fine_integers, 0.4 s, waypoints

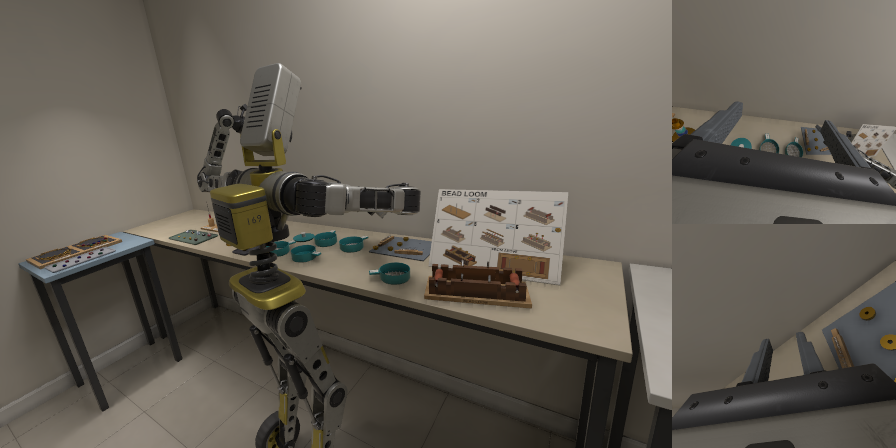R 590 55 168, 75 49 -44, 14 -77 -62, 35. L 298 384 526, 90 -4 -43, 4 -98 18, 110. Base. Camera -473 -974 592, 59 75 -31, 76 -64 -11
59045,5515,16759,-22110,1991,-10889,3457,29758,38401,52550,25387,1955,16038,11000,0,0,0

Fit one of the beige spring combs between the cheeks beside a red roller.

58018,5072,13759,-26877,-1033,-11446,3457,29843,38349,52505,25379,1949,16031,11000,1,-50,8
